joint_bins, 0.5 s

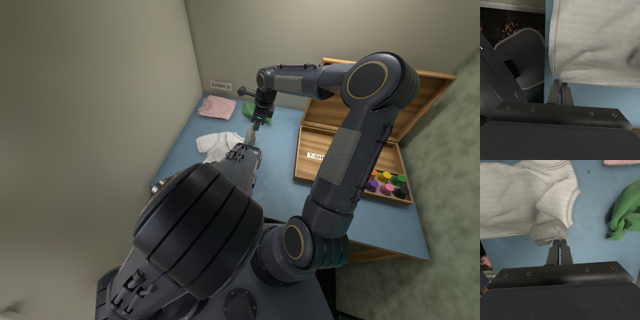R joints 10 34 14 87 -26 59 -45, 530 -223 149, 6 10 -99, 86 -51 0, 4. L joints -84 56 -41 108 24 46 92, 297 -86 90, 4 7 -100, 87 -50 0, 3. Torso joints 465. Base. Head -15 57. Camera 40 -20 705, 52 -14 -84, -26 -97 0

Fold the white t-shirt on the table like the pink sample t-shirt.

128 133 116 140 112 122 134 2 134 139 148 127 144 112 125 4 128 128 128 128 128 128
